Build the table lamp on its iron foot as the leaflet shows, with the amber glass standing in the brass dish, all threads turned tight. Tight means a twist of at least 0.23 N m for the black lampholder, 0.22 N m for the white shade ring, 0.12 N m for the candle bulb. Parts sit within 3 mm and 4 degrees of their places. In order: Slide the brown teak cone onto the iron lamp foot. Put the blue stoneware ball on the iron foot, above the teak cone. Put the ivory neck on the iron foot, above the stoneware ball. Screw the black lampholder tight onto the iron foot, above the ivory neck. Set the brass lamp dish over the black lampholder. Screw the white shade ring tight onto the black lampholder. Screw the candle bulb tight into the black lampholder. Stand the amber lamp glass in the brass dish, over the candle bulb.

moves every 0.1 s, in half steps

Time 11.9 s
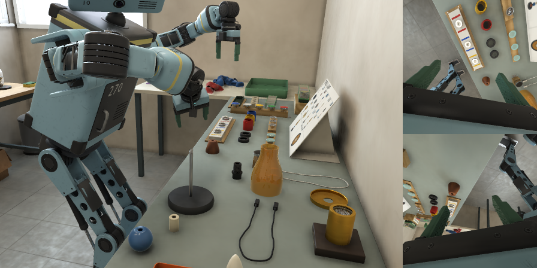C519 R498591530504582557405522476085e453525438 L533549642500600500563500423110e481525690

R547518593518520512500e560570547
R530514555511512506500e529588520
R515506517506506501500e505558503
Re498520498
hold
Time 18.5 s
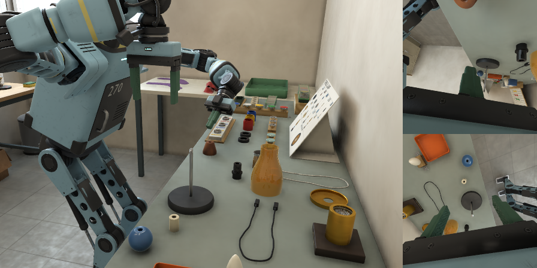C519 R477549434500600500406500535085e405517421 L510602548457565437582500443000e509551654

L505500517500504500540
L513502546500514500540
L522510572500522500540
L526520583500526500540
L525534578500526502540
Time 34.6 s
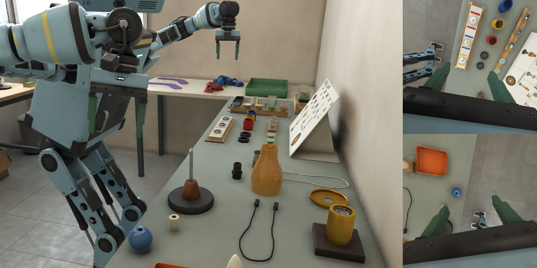C519 R457563413487597479404483480085e389522420 L533548642500600500598500481074e478517690

R475532483499468514500e484520499
R476532485499466514500e486518499
R480534488502466513500e486520499
R484534491501464515500e488518500
R485538493501462515500e494524499
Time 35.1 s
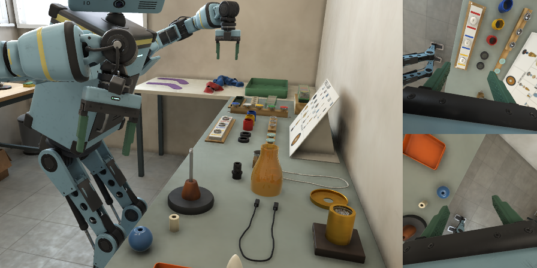C519 R451572409482595475418471450085e385527420 L533549642500600500598500481074e478517690

R486538497503462515500e494524499
R492534500503460515500e500526498
R493538503503458517500e503530496
R499534504503456517500e504526499
R503534507503454517500e508522500
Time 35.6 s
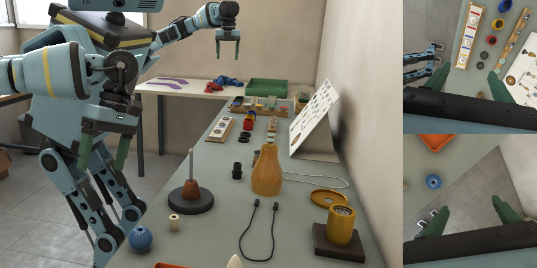C519 R450582409479593470449463422085e384534419 L533549642500600500598500481074e477517690

R504538511503454517500
R508530512503452517500
R510528512503452517500e513524496
R514526513501452516500e515516497
R516522513500452518500e519512496
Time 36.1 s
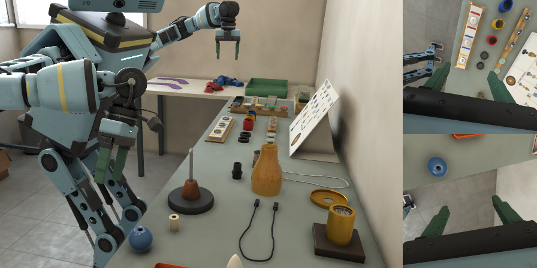C519 R452589412479591463489461409085e388540419 L533548642500600500598500481074e478517690

R515522515500452518500e521512498
R518518514498452518500e521510498
R518514514498452518500e523506498
R518512514496454520500e525506499
R520510514496454520500e527504499
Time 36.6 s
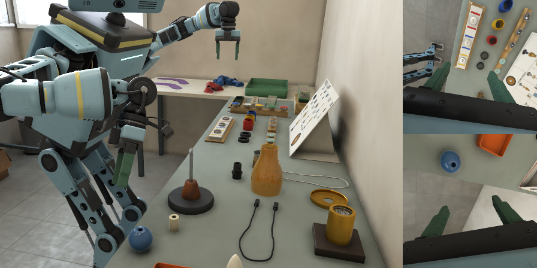C519 R457594416482586452541462417085e394543418 L533548642500600500598500481074e478517690

R520506512496456520500e525500499
R518504512494458519500e523496498
R516500509494458519500e522496500
R516498509492460519500e517494497
R515500507492462519500e520492500
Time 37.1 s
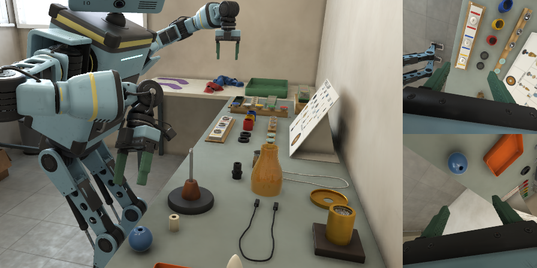C519 R462594419487581443573469439085e400542418 L533548642500600500598500481074e478517690

R515496505492464519500e518490500
R513494505492466519500e515486499
R511496504490468518500e515490499
R512492502491472516500e516490501
R510492502491474516500e514490501
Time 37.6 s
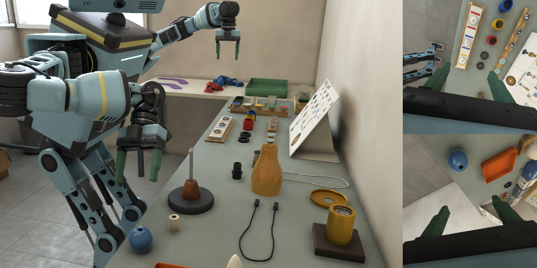C519 R466593420493574433593481469085e404539418 L533548642500600500598500481074e478517690

R508492502491476514500e510486500
R506494499493478515500e512488502
R506492499493480515500
R506492499491482513500
R504494499494484511500e508490502
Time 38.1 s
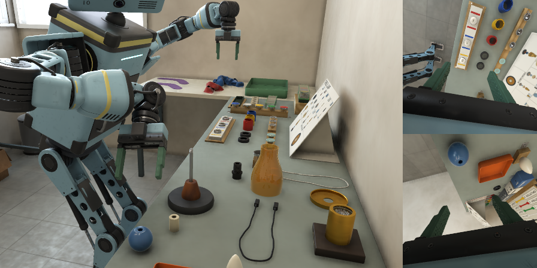C519 R467591420496568427599492487085e407537418 L533548642500600500598500481074e478517690

R504492499494486509500
R504494499494488509500
R502496500494490507500e506492501
R502496498497494505500
R502496498497496504500
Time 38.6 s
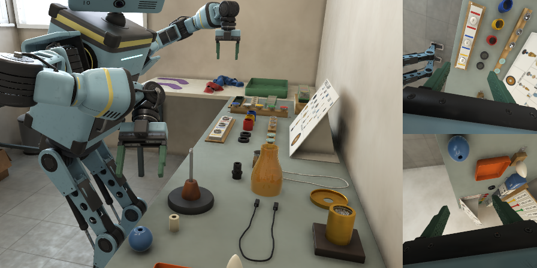C519 R468589420499565424600499498085e408534418 L533548642500600500598500481074e478517690

R500500500499496504500
R500500500500498502500
hold
R500500500
hold
R500500500500500500505
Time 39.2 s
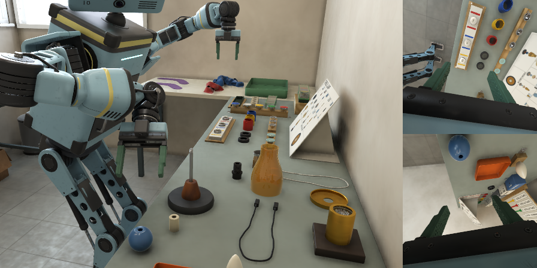C519 R468589420499564423600500499086e408534418 L533548642500600500598500481074e478517690

R500516500
R500542500
R500562500
R502572500e526512503
R502572502
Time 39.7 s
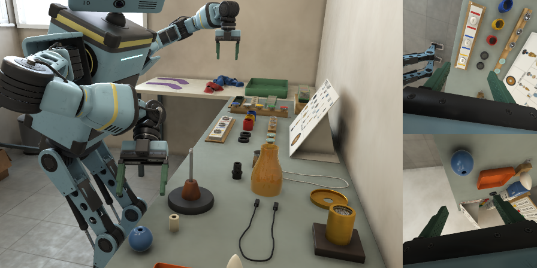C519 R469603420499564423600500499090e412537419 L533548642500600500598500481074e478517690

R502562502500500498500
R500554502
R500542500
R500526500
hold
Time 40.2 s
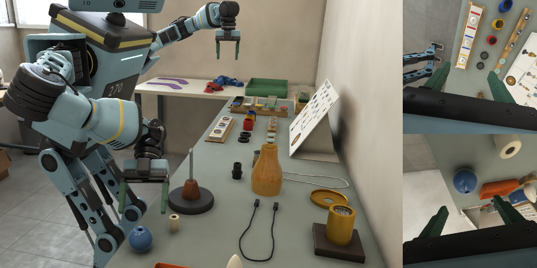C519 R469614420500564423600500499090e417541420 L533548642500600500598500481074e478517690

R500502500
R500500500
hold
R500518492
R498548477
R498568469
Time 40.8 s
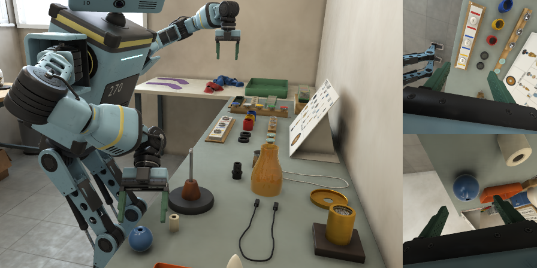C519 R468621417500564423600500499090e417543420 L533548642500600500598500481074e478517690

R498570469
R499558473
R500544482
R500530490
hold
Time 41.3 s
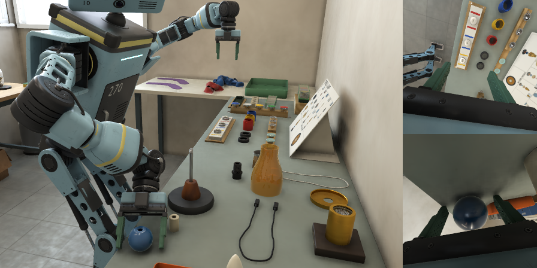C519 R468633412500564423600500499090e419548421 L533548642500600500598500481074e478517690

R500502498
hold
R500500498500500500460
R500500500500500500460
R502500500500500500460
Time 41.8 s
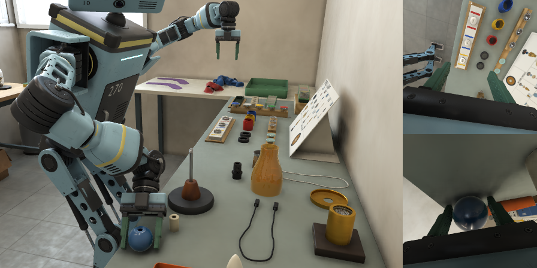C519 R468633411499564423600500499060e419548421 L533548642500600500598500481074e478517690

R502500500500500500460
R500500500500500500460
R500500500500500500490
R500500500500500500490
R500478500500498500490
R500442500
R502410500500494498500
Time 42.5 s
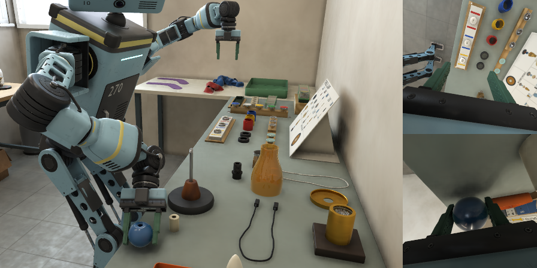C519 R468628411500564423600500500058e417546420 L533548642500600500598500481074e478517690

R504392503500490500500
R510390510500490500500
R522394523498490500500
R539408538498490502500 L502500500
R554422556498488502500
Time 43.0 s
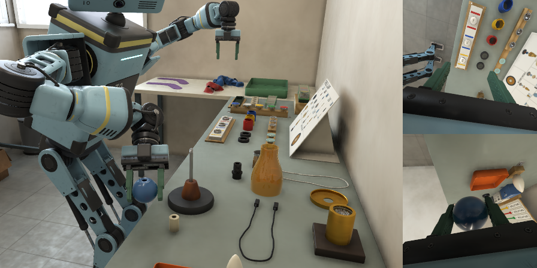C519 R473600416507564424600500509058e409538418 L533548642500600500598500481074e478517690

R568442569500488500500e577474513
R572464576500490500500e597476524
R578476581500490500500e604482531
R579482583500488500500e602488539
R577484583500488500500e595490544
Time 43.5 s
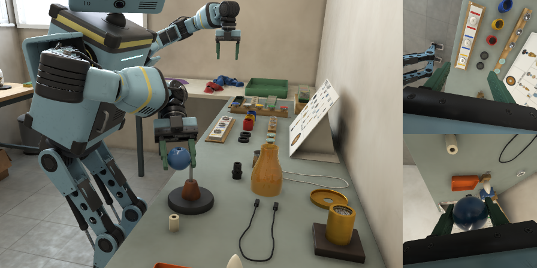C519 R493590437515564425598500520058e433533425 L534548642500600500598500481074e478517690

R577482585500488500500e595476554
R577484585500488500500e590462561
R577484583500488500500e586456570
R570484575500490500500e571468565
R562488566500492500500e556484556
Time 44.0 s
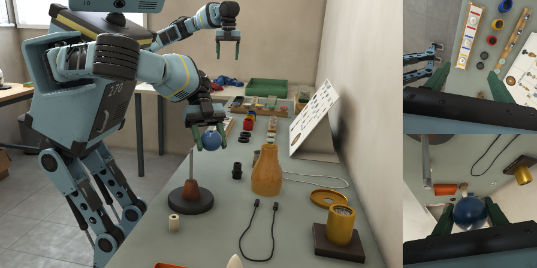C519 R514586459522564427595501530058e457525441 L534549642500600500598500481074e478517690

R554486556500494498500
R542492545500496498500
R527494530500496500500
hold
hold
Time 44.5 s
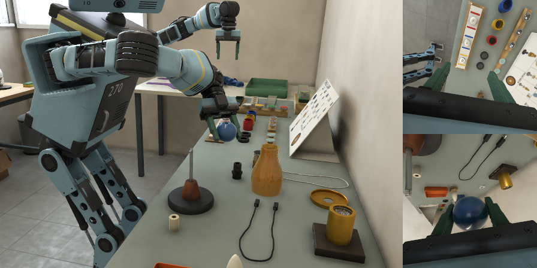C519 R523584469525564428594500533058e465524450 L534548642500600500598500481074e478517690

hold
R500498500
hold
hold
R500498500
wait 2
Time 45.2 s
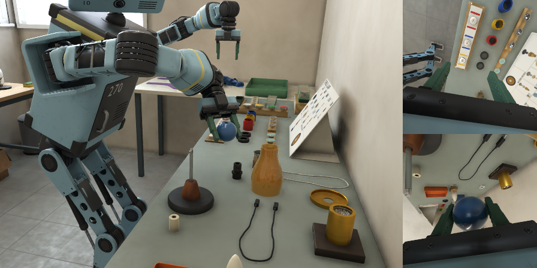C519 R523584469526564428594500533058e465524450 L534548642500600500598500481074e478517690

R496500499
R471502494e488482489
R441502490502500500500e476474479
R423502489e466480467
R419502488502502500500e464478466
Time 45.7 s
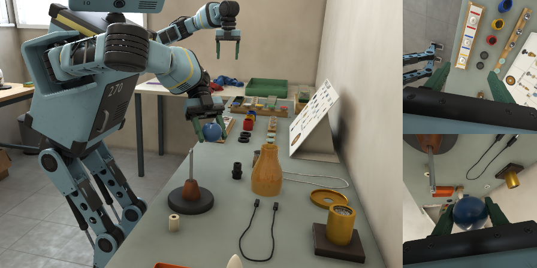C519 R511584467526565429594499534058e460520446 L533548642500600500598500481074e478517690

R427506487502502500500e472474478
R439504490
R455510493
R472514496
R488516498 L500500500
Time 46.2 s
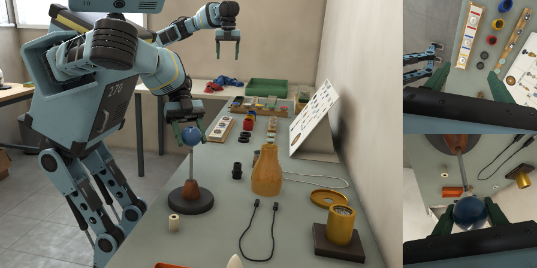C519 R498587465526565429594499533058e454518441 L533548642500600500598500481074e478517690

R496512499
R500510500
R500510500
R500510500
R500508502
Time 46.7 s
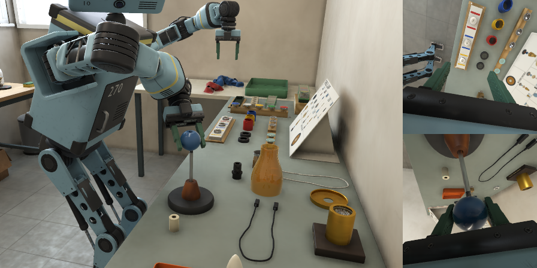C519 R498589465526565429594499533058e455520441 L533548642500600500598500481074e478517690

R502506502
hold
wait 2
R504504501
R516486503
R536466505
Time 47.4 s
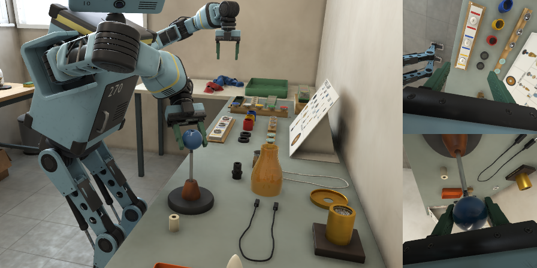C519 R500587465526565429594499533058e455520441 L533548642500600500598500481074e478517690

R562464508
R580480510498500500500e531488537
R582492510
R574496509
R558500508498498500500
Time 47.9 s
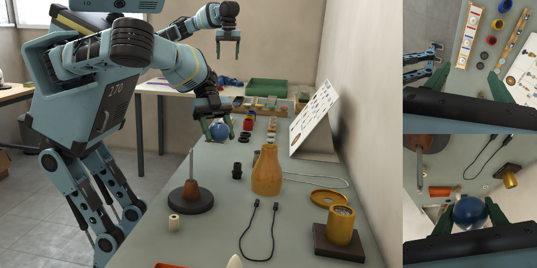C519 R520584467525565428594500533058e462518449 L534548642500600500598500481074e478517690

R544500505
R524500503
R508498502
hold
hold
R468502496
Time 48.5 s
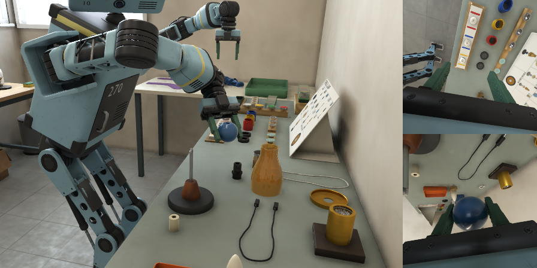C519 R524584468526564428594500534058e465518452 L533548642500600500598500481074e478517690

R438504492502502500500
R420502490e467492463
R416502491502500500500e466488467
R424504491
R436504493
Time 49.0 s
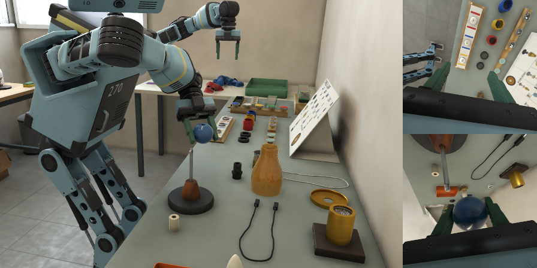C519 R505584466526565429594499534058e456517443 L533548642500600500598500481074e478517690

R454510495
R472516496
R488516498
R496512499
R500510500
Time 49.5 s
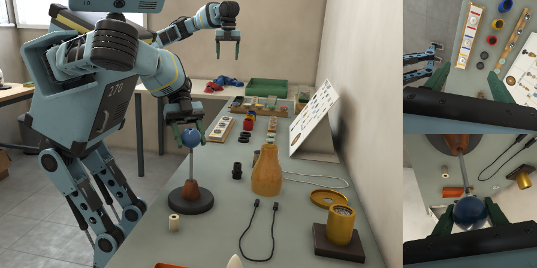C519 R498588465526565429594500533058e454519441 L534548642500600500598500481074e478517690

R500510502502500500500
R500510502
R500510500
hold
hold
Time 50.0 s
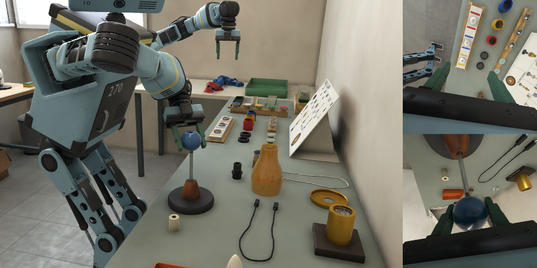C519 R498590465526566429594499533058e455520441 L534548642500600500598500481074e478517690

hold
R498530500
R498558498
R496574497
R496578497e522542515
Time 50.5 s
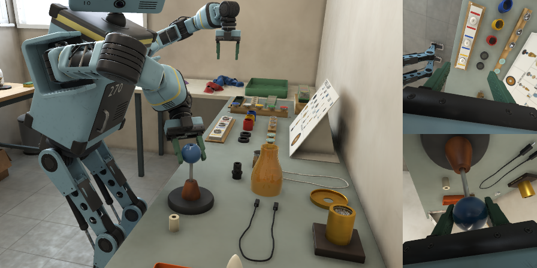C519 R499602465526566429594499534058e457526442 L534549642500600500598500481074e478517690

R496576497500502502500
R495564497
R496550497
R496536497
R496520497
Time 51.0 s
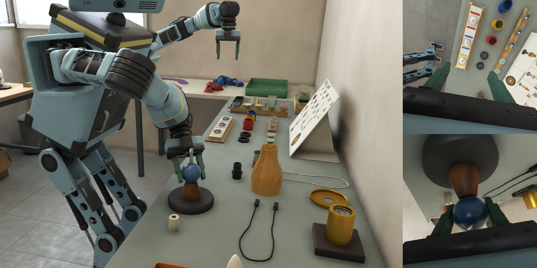C519 R498615465525566429594500533058e461535445 L534548642500600500598500481074e478517690

hold
hold
R500500500500500500500
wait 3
R500500500500500500518
hold
hold
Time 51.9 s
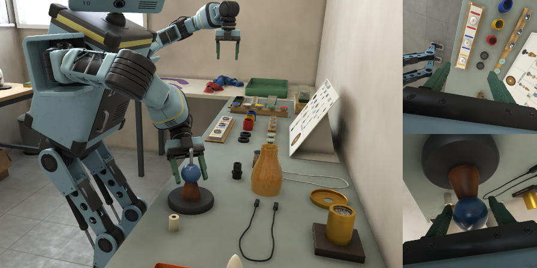C519 R498616465525566429594500533076e462535445 L533548642500600500598500481074e478517690

hold
R498498502
R490482518
R482460541
R478438549507504497500
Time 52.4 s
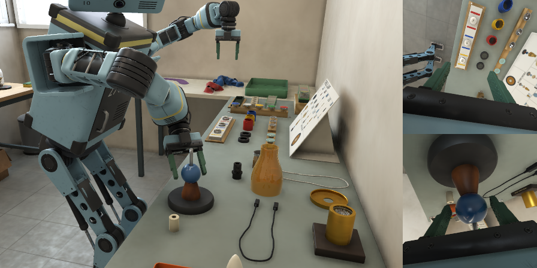C519 R496612469525566429594500533076e463534446 L533548642500600500598500481074e478517690

R481420543516512493500
R487404516527522489500e464432474
R491394484538532485500e427416447
R489420441546538485500e385448414
R485462401548542485500e355498399
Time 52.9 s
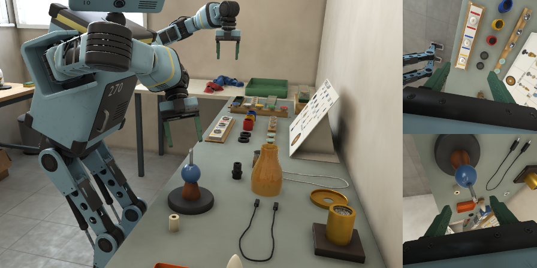C519 R493588470519581444598483509076e448519435 L534548642500600499598500481074e478517690

R484490378545544489500e347536408
R487496373543546490500
R486514379542546494500
R486528389539546498500
R489564424538546502500
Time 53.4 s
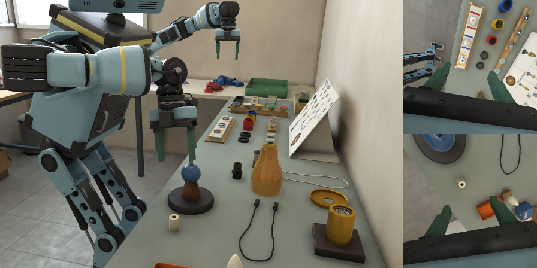C519 R488590437508597475590482460076e414529419 L533548642500600499598500481074e478517690

R494594470534544503500
R498602498527540506500e510522500
R499588506524532505500e516516501
R501570506518522504500
R499554504510512502500
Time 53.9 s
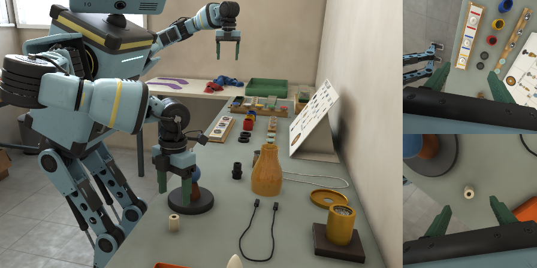C519 R487613434500600499572499431076e415536419 L534549642500600500598500481074e478518690

R502530502504506501500
hold
hold
hold
R498526498498500500479
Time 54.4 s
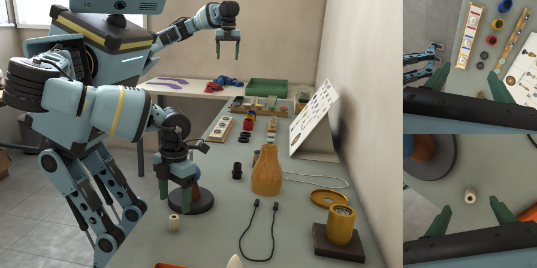C519 R487617434500600501570501429076e416537419 L533548642500600500598500481074e478518690

R498554498
R498562498
R500556500
R500546500
R500536500
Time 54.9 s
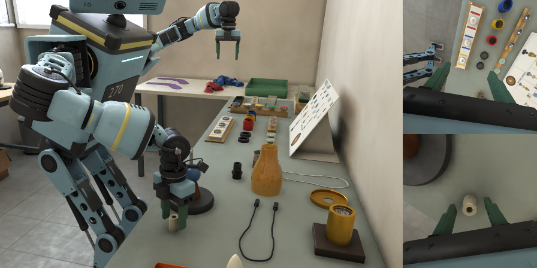C519 R487631434500600500570500429055e419542420 L533548642500600500598500481074e478518690

R500518500
R500506500
hold
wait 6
R498502500500500500460
R498502500500500500460
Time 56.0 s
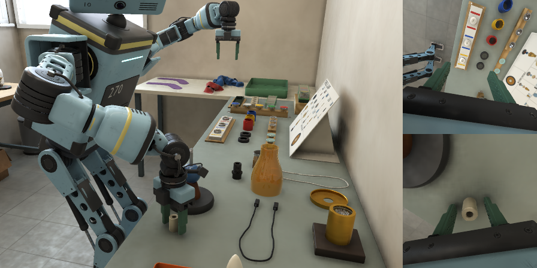C519 R486634434500600500570500429047e420543420 L533548642500600500598500481074e478518690

R500500500500500500460
R500500500500500500460
hold
R500500500
R500482500500498500500
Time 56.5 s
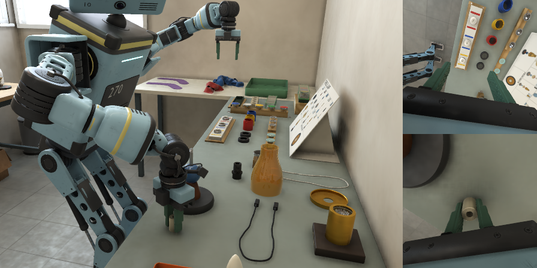C519 R486634434500600500570500429025e420543420 L533548642500600500598500481074e478518690

R500450500500496500500e486478497
R500420500500492498500e478468496
R500402500500488500500
R498400502500486502500
R500394500500484500500
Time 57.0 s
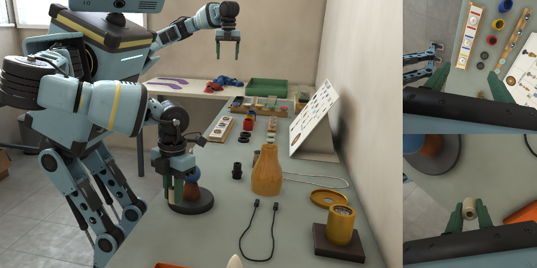C519 R486610434500600500577500436025e414536419 L533548642500600500598500481074e478517690

R501396506500484500500
R505398517500486500500
R511406537500486502500e517466506
R518422561500484502500
R525442580500484500500
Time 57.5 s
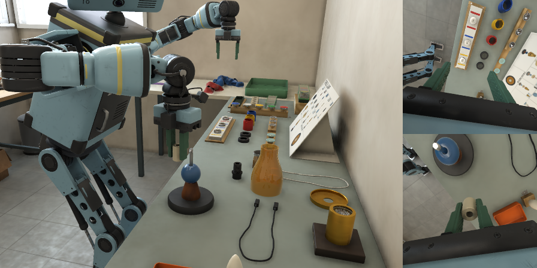C519 R489587441500600500584499446025e415528420 L533548642500600500598500481074e477516690

R525470589500486500500
R525482589500488500500e558478518
R522494582500488500500e557480522
R519498567500490500500e549486520
R516498552
